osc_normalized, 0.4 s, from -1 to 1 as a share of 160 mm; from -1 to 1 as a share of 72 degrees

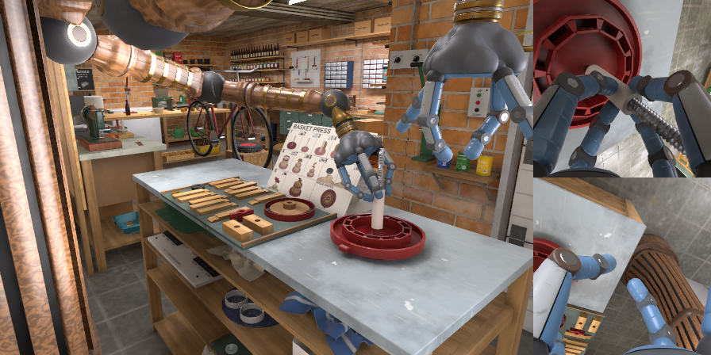R 456 -497 331, 0 0 -100, -90 43 0, 28, tips 0 -24 179, 143 0 160, 0 24 179, -146 0 157. L 687 -214 140, -3 -59 -81, 67 -61 41, 26, tips 0 25 180, 22 1 178, -2 -20 177, -23 0 180. Base. Camera -117 -721 439, 61 74 -27, 77 -64 -2

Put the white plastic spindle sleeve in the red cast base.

[-0.001, -0.003, -0.001, 0.000, 0.000, 0.000, 0.71, 0.000, 0.000, 0.000, 0.000, 0.000, 0.000, 0.000, 0.000, 0.000, 0.000, 0.000, 0.000, 0.003, 0.002, -0.125, 0.000, 0.000, 0.000, 0.89, 0.000, 0.000, 0.000, 0.000, 0.000, 0.000, 0.000, 0.000, 0.000, 0.000, 0.000, 0.000, 0.000, 0.000, 0.000]
